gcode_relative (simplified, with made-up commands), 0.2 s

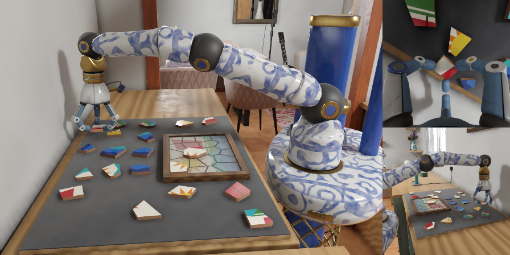R 224 -624 42, 1 -6 -100, 80 59 -2, 42, tips 0 -30 133, 25 13 132, -25 14 132. Base. Camera 941 0 407, -85 -37 -37, -39 92 0

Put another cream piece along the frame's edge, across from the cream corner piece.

G91 G1 X-9.9 Y38.5 Z4.3 A-0.2 B0.3 C0.5 S27.3
